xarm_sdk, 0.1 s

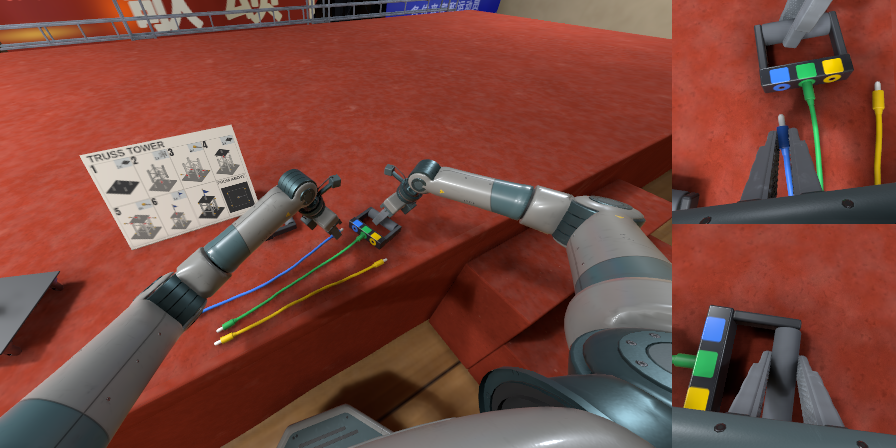R 676 -364 20, 38 18 -90, 43 -90 0, 33. L 629 -180 55, 17 -39 -90, -91 -41 0, 14. Base. Camera 132 -27 643, 66 -21 -72, -30 -95 0
right.set_servo_cartesian([676.3, -364.0, 19.9, 179.8, -25.2, 25.8])
right.set_gripper_position(218)
left.set_servo_cartesian([629.5, -180.5, 55.0, 179.8, -25.4, -65.6])
left.set_gripper_position(90)
base.move(0.0, 0.0, 0.0)

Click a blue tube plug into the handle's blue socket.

right.set_servo_cartesian([676.4, -363.9, 19.4, 179.9, -25.0, 25.7])
right.set_gripper_position(152)
left.set_servo_cartesian([639.2, -216.4, 27.0, 180.2, -25.6, -64.5])
left.set_gripper_position(1)
base.move(0.0, -0.1, 0.0)
